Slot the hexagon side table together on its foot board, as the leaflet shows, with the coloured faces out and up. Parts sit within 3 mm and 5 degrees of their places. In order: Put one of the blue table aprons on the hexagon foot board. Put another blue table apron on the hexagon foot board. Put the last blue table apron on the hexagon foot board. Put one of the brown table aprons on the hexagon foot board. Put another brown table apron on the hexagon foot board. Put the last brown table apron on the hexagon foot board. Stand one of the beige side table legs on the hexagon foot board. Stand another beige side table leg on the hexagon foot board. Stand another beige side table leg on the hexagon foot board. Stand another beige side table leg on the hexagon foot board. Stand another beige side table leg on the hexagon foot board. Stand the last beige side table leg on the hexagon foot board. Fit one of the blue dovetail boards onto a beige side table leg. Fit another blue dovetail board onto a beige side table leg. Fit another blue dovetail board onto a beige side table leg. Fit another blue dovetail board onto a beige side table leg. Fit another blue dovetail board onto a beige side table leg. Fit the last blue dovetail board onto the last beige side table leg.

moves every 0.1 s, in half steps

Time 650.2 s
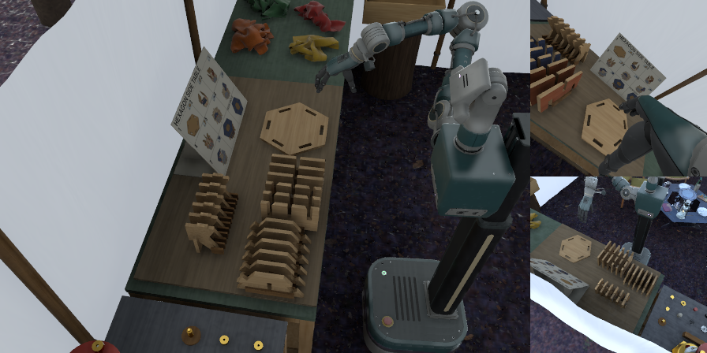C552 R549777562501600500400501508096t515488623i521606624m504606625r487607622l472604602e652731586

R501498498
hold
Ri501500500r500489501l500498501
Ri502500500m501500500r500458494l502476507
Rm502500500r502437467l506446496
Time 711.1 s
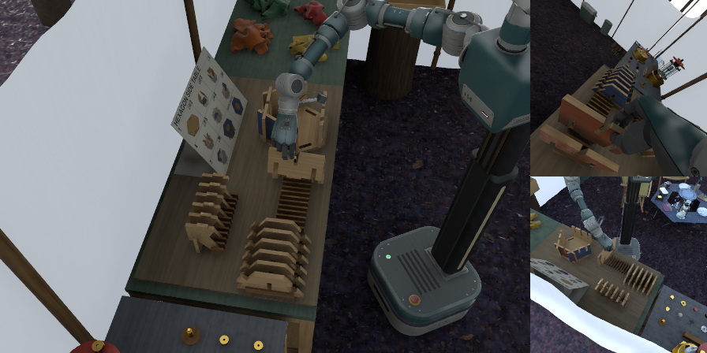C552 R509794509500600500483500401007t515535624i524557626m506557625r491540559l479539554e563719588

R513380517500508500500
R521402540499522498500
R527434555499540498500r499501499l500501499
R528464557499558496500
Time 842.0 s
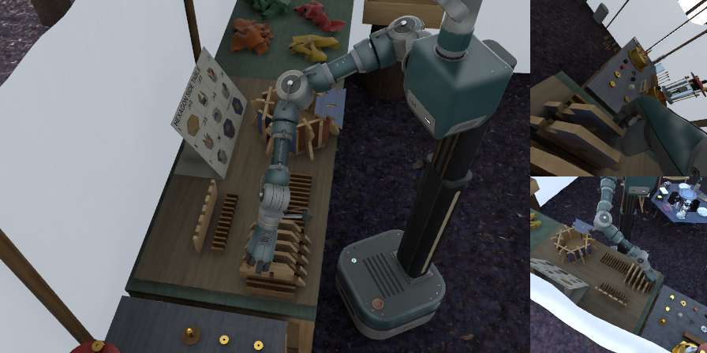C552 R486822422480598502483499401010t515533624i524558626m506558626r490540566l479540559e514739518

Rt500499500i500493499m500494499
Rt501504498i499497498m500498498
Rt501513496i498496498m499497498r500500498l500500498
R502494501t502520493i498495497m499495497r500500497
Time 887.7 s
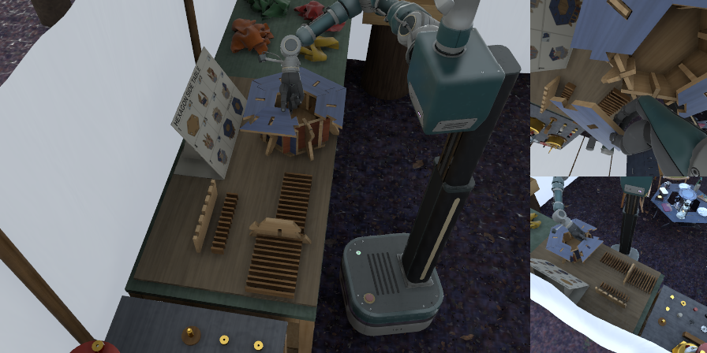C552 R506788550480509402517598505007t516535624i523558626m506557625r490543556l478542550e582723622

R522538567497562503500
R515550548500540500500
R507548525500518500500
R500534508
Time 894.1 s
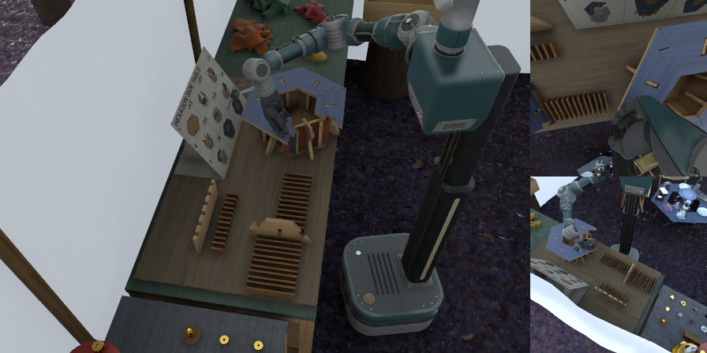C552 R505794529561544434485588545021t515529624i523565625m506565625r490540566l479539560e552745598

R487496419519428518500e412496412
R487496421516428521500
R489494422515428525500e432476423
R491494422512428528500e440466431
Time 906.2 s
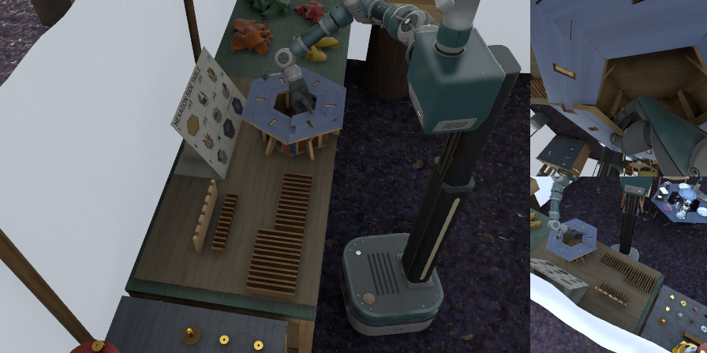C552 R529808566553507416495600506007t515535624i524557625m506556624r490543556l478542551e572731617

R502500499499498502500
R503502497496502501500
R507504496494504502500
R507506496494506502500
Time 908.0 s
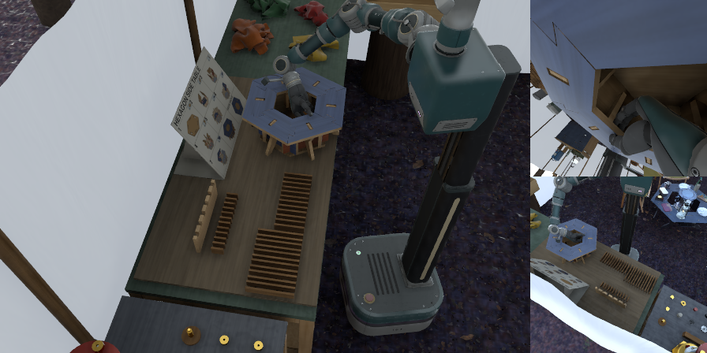C552 R529812566552492415498599489009t515533625i523557626m506556625r490543556l478542551e569739613

R499496511509500504500i500502500m500502500
R494492522519500507500t500499499i500503499m500503499
R489488530523500510500t500498500i500503500m500503500
R491474527521500509500t500494500i500507500m500507501r500498504l500498503
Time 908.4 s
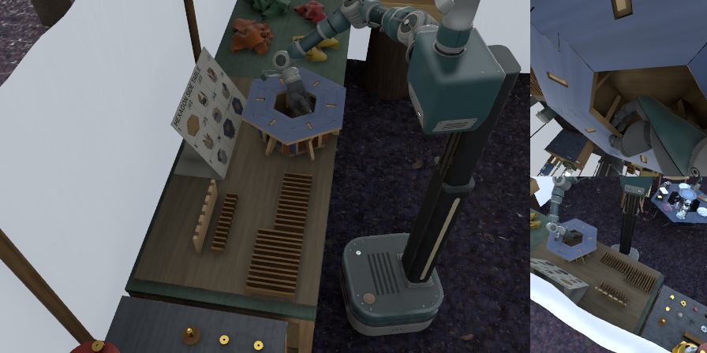C552 R527811570552503415493600500014t515531624i523560625m506559624r490543556l478542551e570735615

R496456518516500506500t500496500m500507501l500499503
R503430503514500505500r500498507l501498505
R512412493516500506500l500499503
R537420476530500511500r500500504l500500503
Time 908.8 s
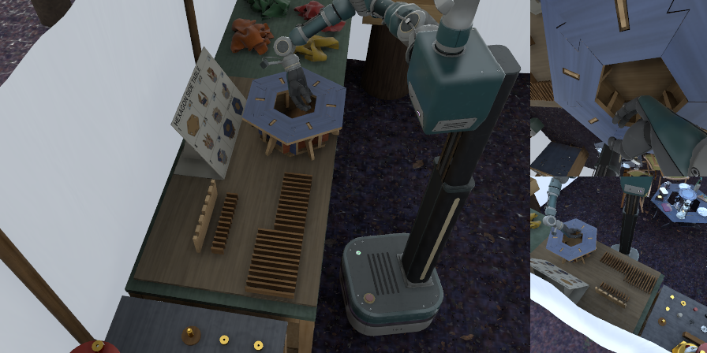C552 R527800572552515416489599511024t515527624i523566626m506566625r490540563l478540556e576725620

R559436464546500517500r500500502l500500502
R558432462551500521500r500500502
R543418468547500521500l500500501
R521424480532500512500r500500501l501500501
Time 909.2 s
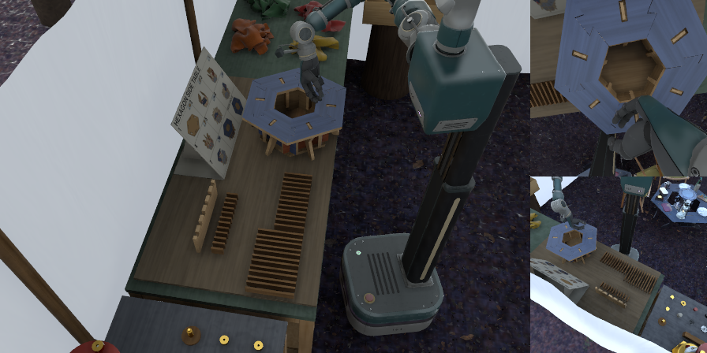C552 R537787567547548426477588542024t515527624i523566626m506566625r490540565l478540558e590710624

R510446489
R503472497502498499500
R502488499l500499501
R501496498500500500500
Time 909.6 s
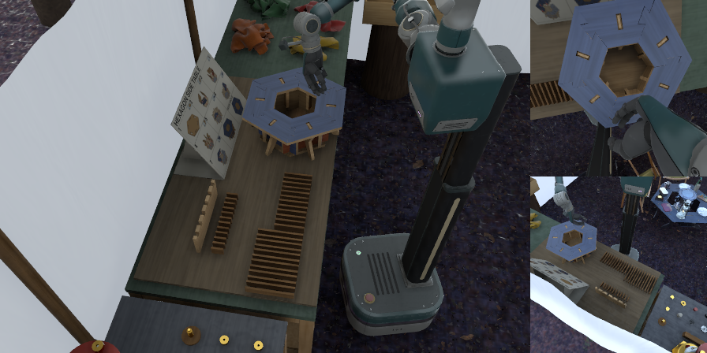C552 R537780566547553430475584547024t515527624i523566626m506566625r490540566l479539559e592707625

hold
hold
hold
hold
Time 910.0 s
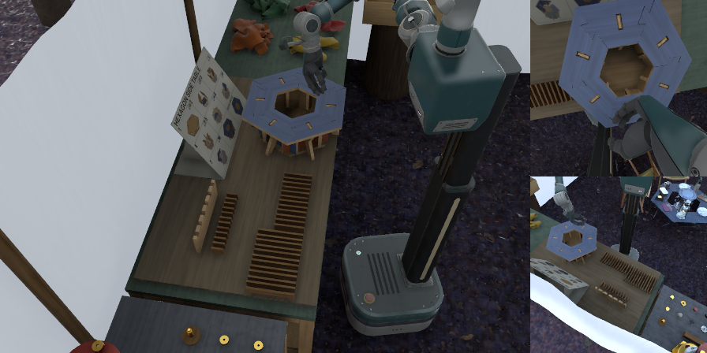C552 R537779566547554430475584547024t515527624i523566626m506566625r490540566l479539559e592708625

hold
hold
hold
hold
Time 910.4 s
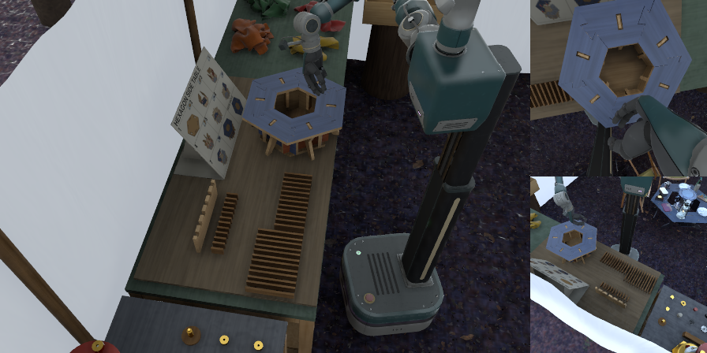C552 R537779566547553430475584547024t515527624i523566626m506566625r490540566l479539559e592708625

hold
hold
hold
hold
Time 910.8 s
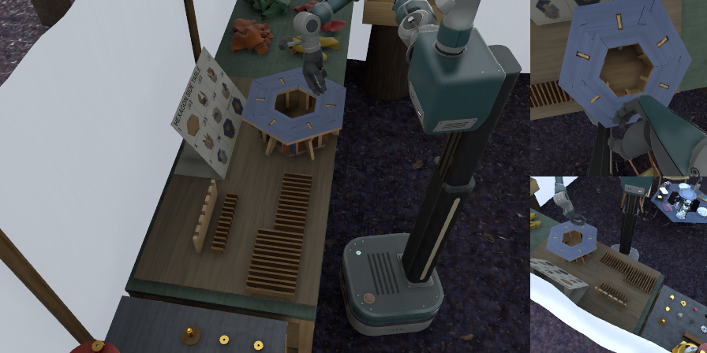C552 R537779566547553430475584547024t515527624i523566626m506566625r490540566l479539559e592708625

done
